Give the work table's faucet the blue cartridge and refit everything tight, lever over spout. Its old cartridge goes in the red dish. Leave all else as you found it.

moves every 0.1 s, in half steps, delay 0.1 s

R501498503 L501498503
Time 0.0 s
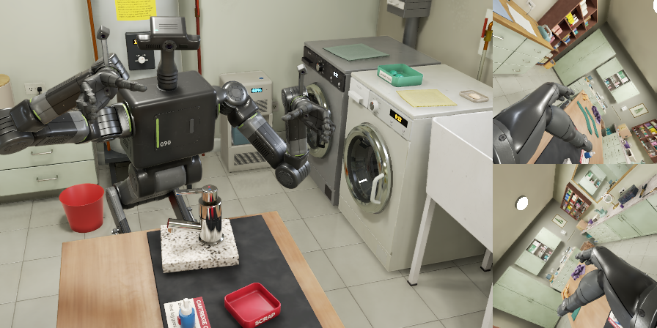C528 R433589498571497429429501429096t515488623i521606624m504606625r487607622l472604602e351630545 L539635566457498410410491543096t515512623i521394624m504394625r487393622l472396602e540711639

R500490504 L500492504
R497474508498500499500e509496494 L498476506498500499500e492482497
R496456510e511488493 L497458505e484464499
R495446508e514476497 L497446505e483452501
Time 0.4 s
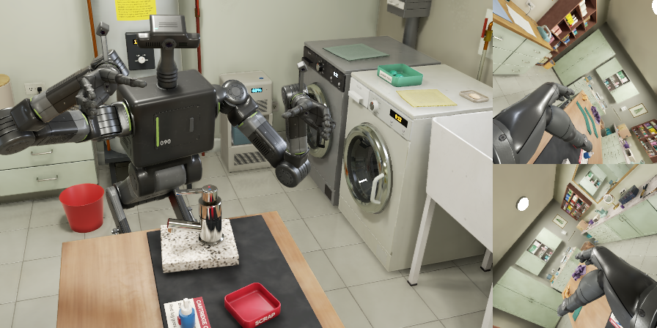C528 R433586499571497429429501429096t515488623i521606624m504606625r487607622l472604602e352630544 L539631567457498410410492543096t515512623i521394624m504394625r487393622l472396602e540709639

R497446505e514470497 L497446505e487450499
R502450501e512468500 L501448503e487452499
R503458499e508468503 L503458499e483458504
R501460498e505470503 L503460499e482460505
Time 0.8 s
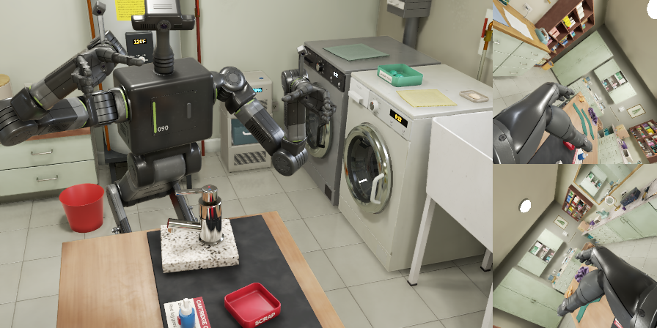C528 R432575500571496429429501429096t515488623i521606624m504606625r487607622l472604602e354624544 L539620567457498410410492543096t515512623i521394624m504394625r487393622l472396602e537698638

R502458501e505468503 L500460500e482458505
R502460501e506468502 L499460502e482460505
R503470499e504474500 L502470501e479466508
R501484498502500501500e504488500 L503484499502500501500e480480506
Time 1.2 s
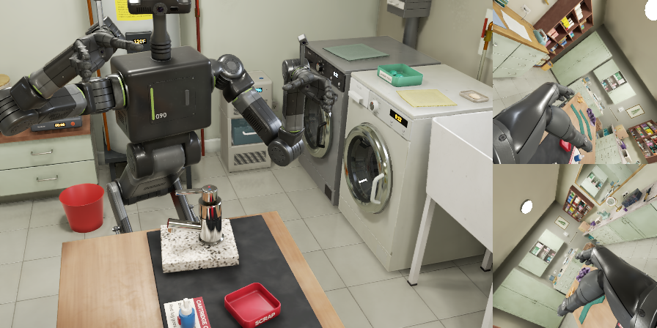C528 R432567499571496429429501429096t515488623i521606624m504606625r487607622l472604602e356617545 L539612567457498410410492543096t515512623i521394624m504394625r487393622l472396602e533690639

Re504500498
R500500500
hold
hold
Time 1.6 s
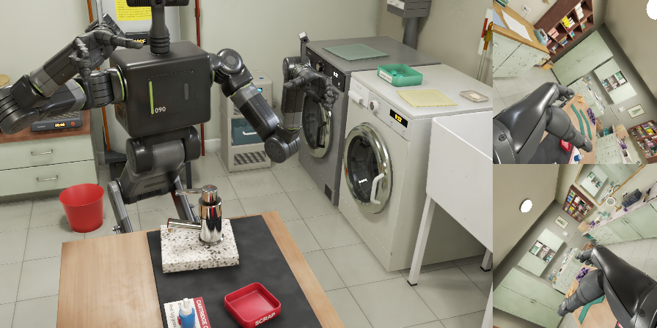C528 R433567498571498429429502429096t515488623i521606624m504606625r487607622l472604602e356616544 L539612566457498410410491543096t515512623i521394624m504394625r487393622l472396602e530687640

hold
B503504496
B509514484
B518527469
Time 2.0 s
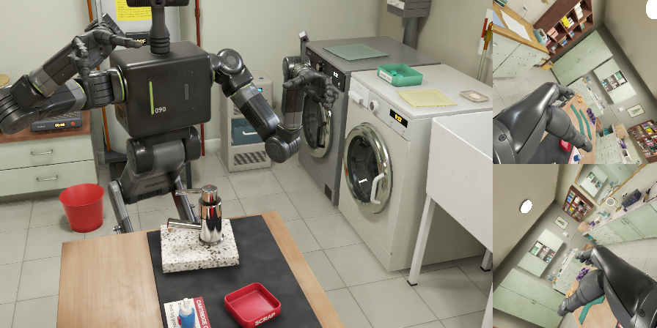C528 R432566498570497429429502430096t515488623i521606624m504606625r487607622l472604602e357616545 L539611565456499410411492544096t515512623i521394624m504394625r487393622l472396602e531687640

B526537457
B531544450
B533547447
B531543451
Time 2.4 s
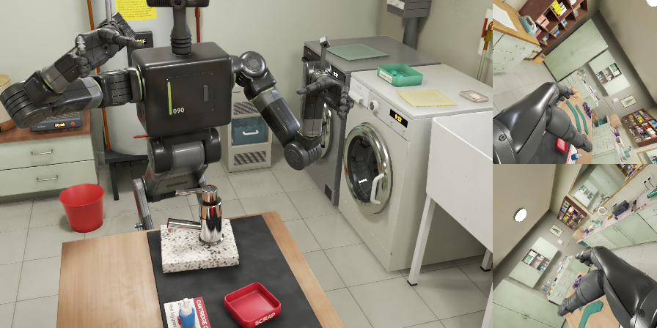C528 R433566498560497420420501440096t515488623i521606624m504606625r487607622l472604602e363615552 L548612550444498417417491556096t515512623i521394624m504394625r487393622l472396602e546687627

B526536458
B518526469
L488494504 B509513485
hold
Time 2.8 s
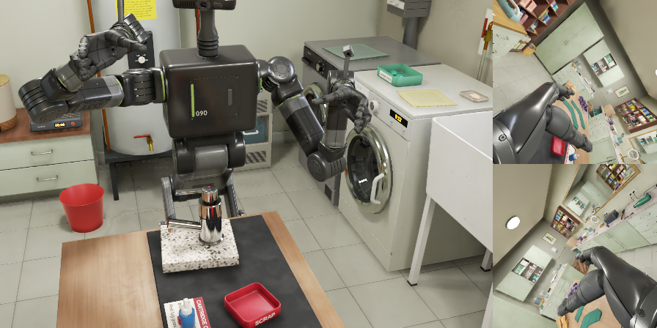C528 R433566495551498414414501449096t515488623i521606624m504606625r487607622l472604602e369616560 L553612534435498424424491565096t515512623i521394624m504394625r487393622l472396602e562687608

hold
hold
hold
hold
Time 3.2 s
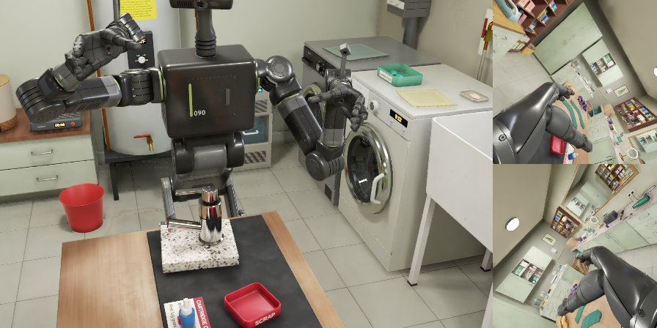C528 R431566496551497414414502449096t515488623i521606624m504606625r487607622l472604602e369616560 L551611535435498424424492565096t515512623i521394624m504394625r487393622l472396602e562687609

hold
hold
hold
hold
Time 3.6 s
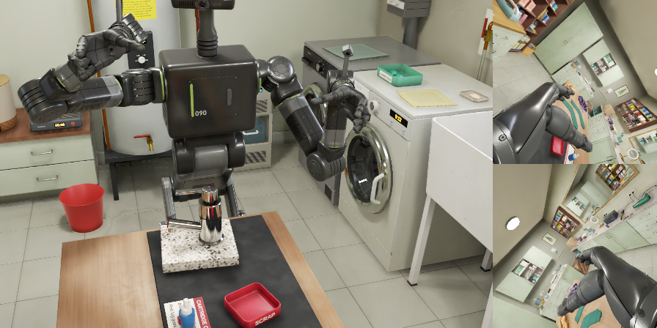C528 R432566496551498414414501449096t515488623i521606624m504606625r487607622l472604602e369616559 L552612535435498424424491564096t515512623i521394624m504394625r487393622l472396602e562687609

hold
Li501500500r500513502l500503502
Li502500500m501500500r501546492l502524507
Li502500500m502500500r502560468l506556494
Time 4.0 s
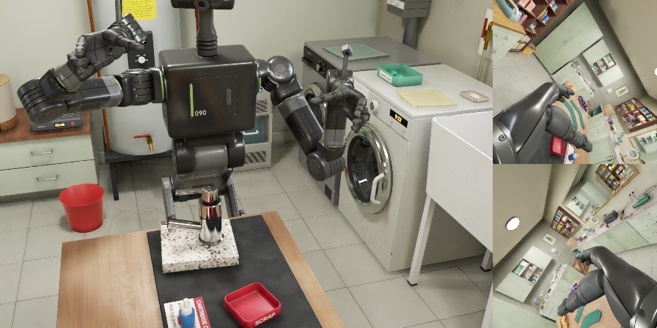C528 R432566496551498414414502449096t515488623i521606624m504606625r487607622l472604602e369616559 L552612535435498424424491564096t515512623i522395624m504394625r488415622l472404606e562687609

L501498503r502547450l507559464
Lr502518457l504535454
Lr501503478l501506469
Ll500499487
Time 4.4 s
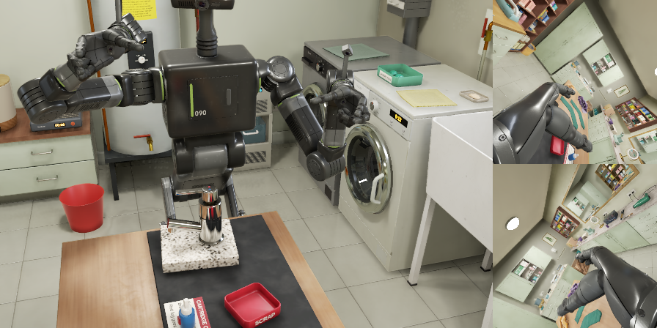C528 R432566496551498414414502449096t515488623i521606624m504606625r487607622l472604602e369616559 L552612535435498424424491564096t515512623i523394624m506394625r490460571l479463568e562687609

Lr500500498
Lr500500498l500500498
Ri501500500r500487501l500497502 Ll500500499
Ri502500500m501500500r500460494l502476507
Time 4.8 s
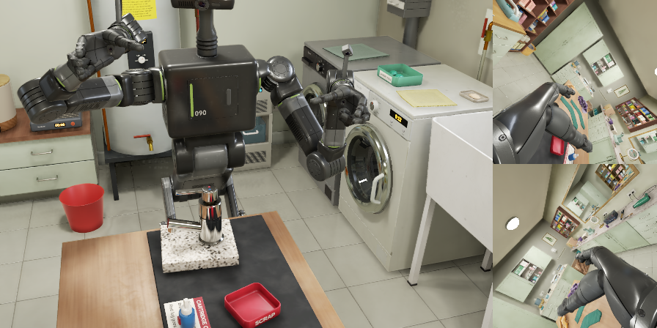C528 R432566496551498414414502449096t515488623i521606624m504606625r487606622l472604602e369616559 L552612535435498424424491564096t515512623i523394624m506394625r490460567l478461560e562687609

Ri502500500m502500500r502440468l506444494
Rm502500500r503452451l507441464
Rr502479456l504465454
Rr501496477l501494469
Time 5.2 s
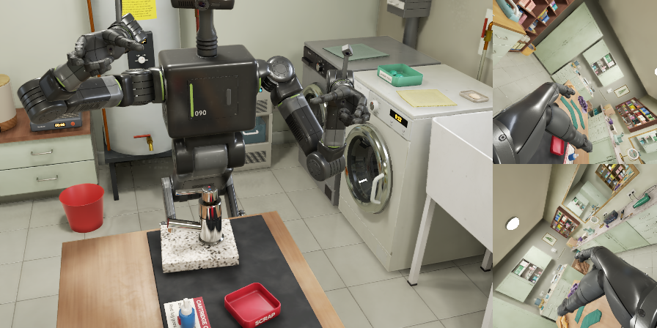C528 R432566496551498414414502449096t515488623i523606624m506606625r490540575l479537573e369616559 L552612535435498424424491564096t515512623i523394624m506394625r490460566l478461560e562687609

Rl500501487
R501498503t500501500i500497501m500499500r500500497l501501495 Lt500499500i500503501m500501500
R501508506501498503500t500506501i500490501m500493500 L492502502501500498500t500494501i500510501m500507500
R501522510502494504500t500511501i500486501m500488500 L479508503505500496500t500488501i500514501m500512500
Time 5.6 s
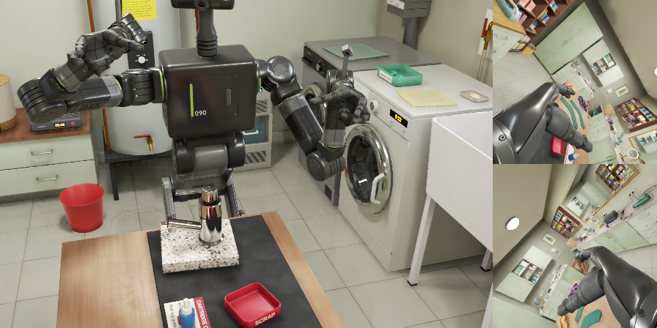C528 R432566496551498414414501449096t515489623i523603625m506606625r490540567l479539560e369616559 L552612535435499424424491564096t515511623i523397625m506395625r490460566l478461560e562687609

R497546519506488509500t500515501i501488500m500488500 L457520504508500491500t500486501i501512500m500512500
R496570528509482515500t500512500i501490500m500488500 L436530504513502487500t500488500i501511500m500512500
R496588533512478519500t500505500i500496500m500495500 L416540506516502482500t500489500i500504500m500511500
R498594534512476519500t500505500i500497500m500495500 L409542506517502480500t500494500i500504500m500505500
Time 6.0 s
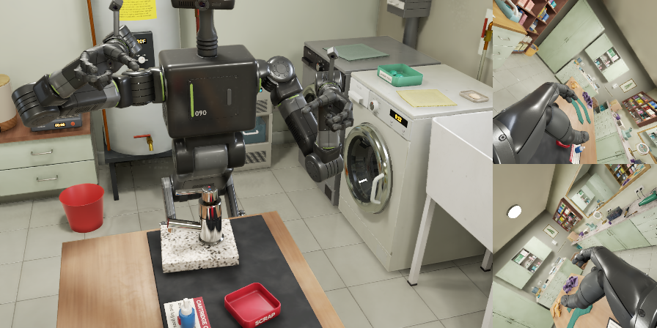C528 R432579500559506420420497441069t515505624i524587626m506590625r490540566l479539560e363620564 L541618535435509424424492564068t515495624i524414626m506411625r490460566l478461560e560688608

R499600535513474520500t500506500m500498500 L407546505520502479500t500498500i499500500m501500500
R499600535513474520500t500501500i500501500m500499500 L407546505520502479500t500489500i500506500m500504500r500500499l501499499
R499600535514474523500t500504500i500498500m500498500 L405546504520502479500t500499500i500502500m500503500r499500500l501500500e485484472
R502598534512476522500t500499500i500499500 L408546504520502479500t500491499i500505499m500506499r500500499l500500499e502472471
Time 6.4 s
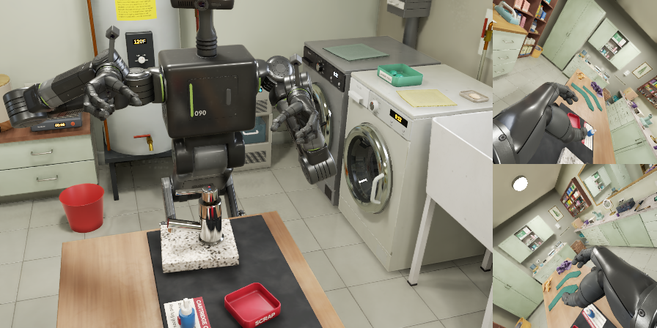C528 R432603508571525435434492425063t515509624i524586626m506587625r490540566l479539560e348628580 L519630536438531428423495564054t515486625i524418626m506417625r490460566l479461559e555687603

R502602534513474520500 L408546504520504479500t500504500i500499500m501500500r500500501l500500501e499466464
R502598534513474520500 L410546505520504479500m500499500e501456458
R502600534515474521500 L405548504520502479500e501442449
R503598533512476522500 L407548501520502479500e496430446
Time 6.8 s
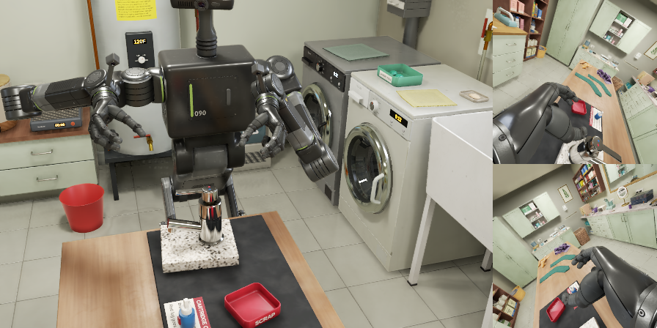C528 R432626516577542452450491414062t515508624i524585626m506586625r490540566l479539560e340629594 L499641537443550435424498565057t515489625i524417626m506417625r490460567l479461560e555678595

R501600532512476522500 L416550494523504479500l500500499e489426446
R501600532513474520500 L430550484524504477500e487424449
R503600533513474520500 L452542479519502481500e491434461
R503600533512476522500 L472530480513502487500e497448475
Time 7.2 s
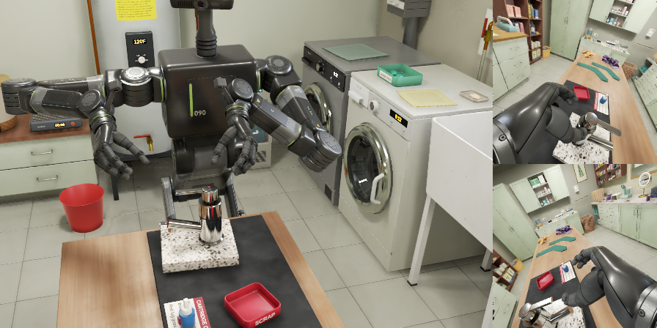C528 R432645522577555468466493406062t515508624i524585626m506586625r490540566l479539560e338628602 L485651535451566443424500565058t515489625i524417626m506417625r490460567l478461559e554666586

R504596531513476520500 L490514489507502493500e501470487
R505592529513478520500 L499504497
R504572524509482515500
R504548517507488511500
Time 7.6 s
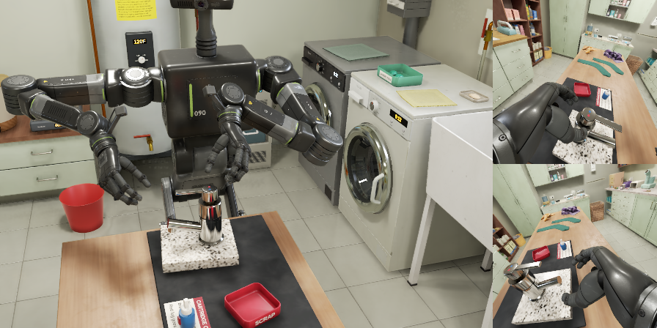C528 R433666529572568486483498401062t515508624i524585626m506586625r490540566l479539560e337628604 L482654533454571446425501566058t515489625i524417626m506417625r490460567l478461559e553659583

R502524508503494507500 L502498501
hold
hold
R502496501
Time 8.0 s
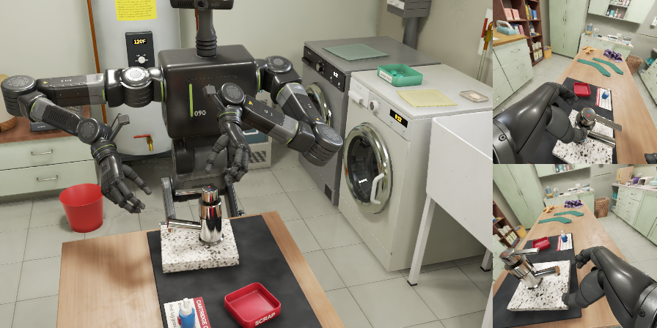C528 R433671531570571491487500401062t515508624i524585626m506586625r490540566l479539560e337629603 L482654533454571447425500566058t515489625i524417626m506417625r490460567l478461559e553659583

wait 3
R503496502 L503496502
hold
R503496502
hold
hold
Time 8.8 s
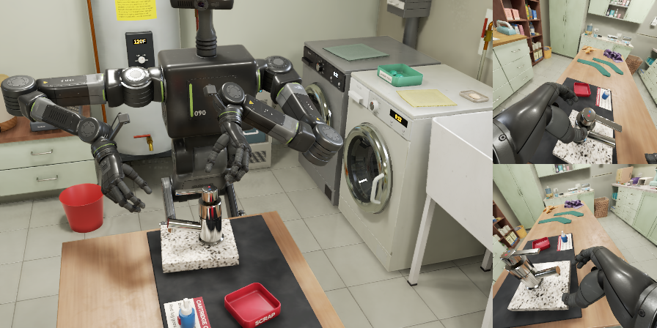C528 R433671531570571491487500401062t515508624i524585626m506586625r490540566l479539560e337629603 L482654533454571447425500566058t515489625i524417626m506417625r490460567l478461559e554659583

R513504506500496500500t500501500 L495506492e502488497
R527510510502494501500t500507500i500497500m500497500r500500499l500500499 L490516482e506478494
R549522516501488503500t500502500i500498500m500498500r500501500l500500499 L484526473e503476492
R568532524501484503500t500507500i500496500m500496500r500500499 L480530468t500497500i500502500m500503500e496480491
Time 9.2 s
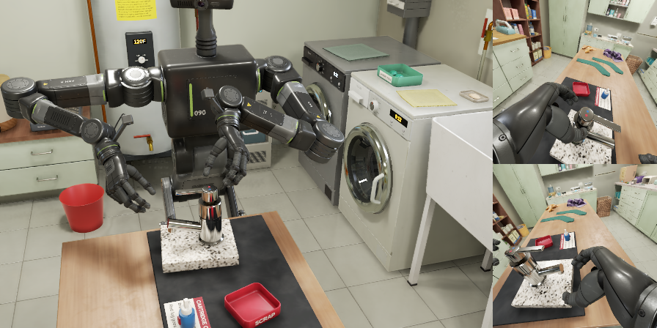C528 R436673532570571493490500400057t515512624i524583626m506584625r490540566l479539559e338629601 L481656530454571447425501566058t515489625i524417626m506417625r490460567l478461559e554657582

R582538531501480503500t500498500i500501500m500499500r500500501l500500501 L481528474t500495500i500505500m500505500e491490492
R587540531500480504500i500501500 L486522482m500505500e489500495
R590540533500480504500m500501500 Lt500496500i500505500m500505500
R589542535500480504500e550546428 L498502499t500496500i500505500m500505500
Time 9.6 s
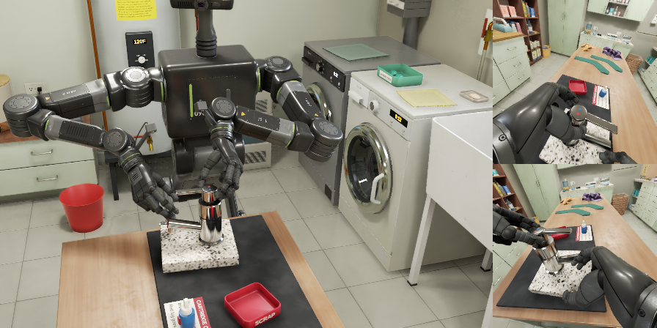C528 R453681539568573503504500400057t515511624i524583626m506583625r490540566l479539560e344638588 L477662525454571447425500566049t515485625i524422626m506422625r490460567l478461559e553654581

R576542529501482503500 Lt500496500i500506500m500505500
R559540523499486502500 Lt500496500i500506500m500505500
R532538513499492502500 Lt500496500i500506500m500505500
R512534507 Lt500495500i500503500m500502500
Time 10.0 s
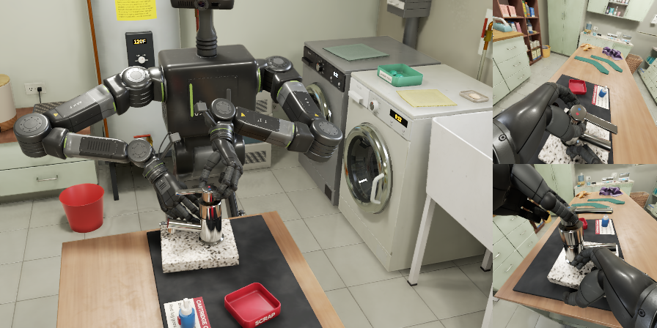C528 R468691544566574511516500401058t515510624i524583626m506583625r490540567l479539560e354647575 L477662525454571447425500566038t515480625i524428626m506428625r490460567l478461559e553654581

R501526503 Lt500499500r500500499
R498522503 Lt501482496i499510497m500508497r500500498l501500499
Rm499501501 Lt503466488i498519494m500517493r500500497l501500497
R501516503 Lt505457481i497525491m499523490r500500497
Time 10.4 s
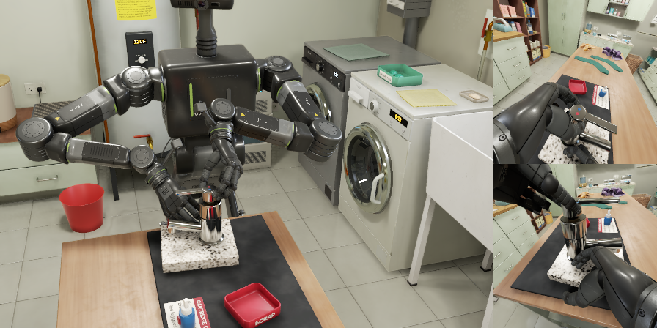C528 R468694544567574510517498402057t515510624i524583626m509582624r490540567l479539560e355650575 L477662525454571447425500566034t515477624i524429626m506428625r490460565l479461559e553654581

R501516503 Lr500500497l501500497
Rm497501503 Lt505458481i497526491m499524491r500500497
L503494502r500500497l500500498
Rm496501503 L503488502r500500497l500500498
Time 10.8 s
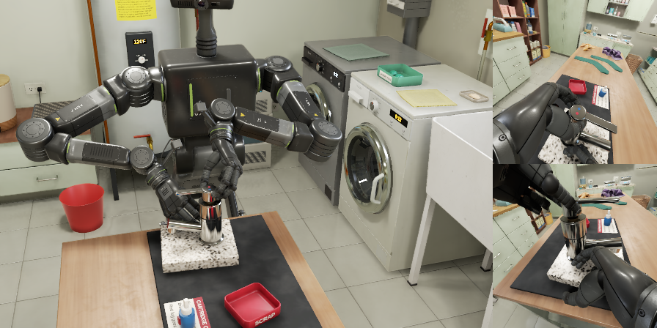C528 R468694544567574509517497402058t515510624i524583626m509583624r490540567l479539560e355651575 L477662525454571447425501566032t515476624i525430626m506429625r490460561l479461555e553655581

L502480501
Rm495502503 L502472501499500502500m499523490r500499497l500499498
L501464503
Rm495502503 L502476501
